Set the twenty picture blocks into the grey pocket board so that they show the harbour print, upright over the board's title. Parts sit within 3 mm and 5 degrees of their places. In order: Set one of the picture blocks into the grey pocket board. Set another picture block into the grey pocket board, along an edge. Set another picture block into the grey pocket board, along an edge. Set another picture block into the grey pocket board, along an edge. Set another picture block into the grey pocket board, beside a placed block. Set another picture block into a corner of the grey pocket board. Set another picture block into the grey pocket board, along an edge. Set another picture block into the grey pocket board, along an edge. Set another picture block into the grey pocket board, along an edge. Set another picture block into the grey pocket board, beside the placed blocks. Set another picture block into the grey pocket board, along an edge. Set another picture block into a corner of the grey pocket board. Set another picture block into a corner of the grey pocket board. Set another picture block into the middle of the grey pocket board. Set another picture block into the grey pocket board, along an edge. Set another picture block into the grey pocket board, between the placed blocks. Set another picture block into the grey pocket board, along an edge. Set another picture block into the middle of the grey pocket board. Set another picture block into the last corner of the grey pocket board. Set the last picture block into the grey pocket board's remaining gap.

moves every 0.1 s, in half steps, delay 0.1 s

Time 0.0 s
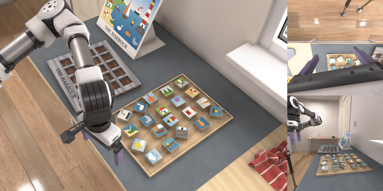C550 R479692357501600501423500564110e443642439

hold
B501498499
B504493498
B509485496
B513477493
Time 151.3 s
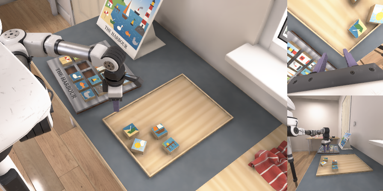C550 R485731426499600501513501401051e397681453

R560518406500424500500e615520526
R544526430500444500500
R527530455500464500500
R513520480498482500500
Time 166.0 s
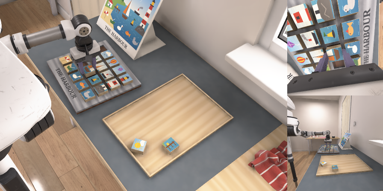C550 R449737480499600500415499448044e371685436

R502510500
R500512500
R500512500
R500512500
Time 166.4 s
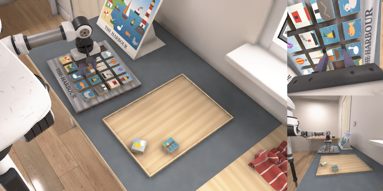C550 R449739480499600501415499448044e371686436

R500508500
R500504500
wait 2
R500502500500502500510
R500502500500500500504
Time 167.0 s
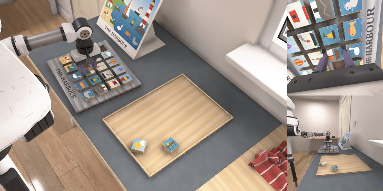C550 R449741480499600501415499448044e371686436

R500502500500500500500
hold
hold
hold
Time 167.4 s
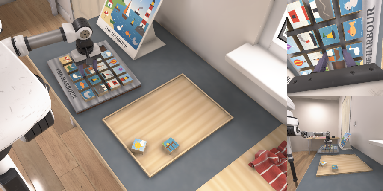C550 R449741480499600501415499448048e371686436

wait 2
R500488500
R500474500
R500462500
R500458498500498500500
R506464489500492500500
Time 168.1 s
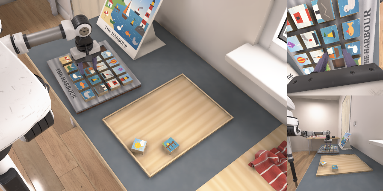C550 R449736480499600501415499448048e371684436

R516476475500480500507
R532484448500462500500e509506507
R547488424500446500500
R558492408500432498500
